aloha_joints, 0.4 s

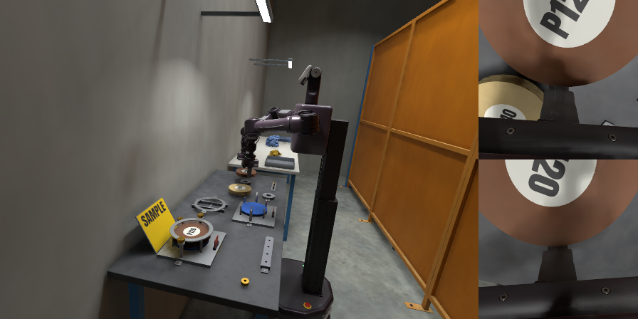R joints 92 51 -120 98 -61 -4 23, 459 -281 89, 1 -2 -100, 92 40 0, 0. L joints 80 -12 -108 71 -73 -4 108, 394 -124 88, 0 2 -100, -92 -40 0, 0. Torso joints 866. Base. Camera 180 1460 624, 17 -95 -25, -98 -20 7
[1.400, -0.214, -1.878, 1.240, -1.277, -0.074, 1.885, 0.00, 1.602, 0.894, -2.098, 1.717, -1.072, -0.078, 0.393, 0.00, 0.866, 0.000, 0.000, 0.000]

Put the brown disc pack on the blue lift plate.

[1.513, -0.019, -1.872, 1.564, -1.268, -0.059, 1.998, 0.00, 1.662, 0.804, -2.060, 1.848, -1.144, -0.060, 0.597, 0.00, 0.870, 0.000, 0.000, 0.000]
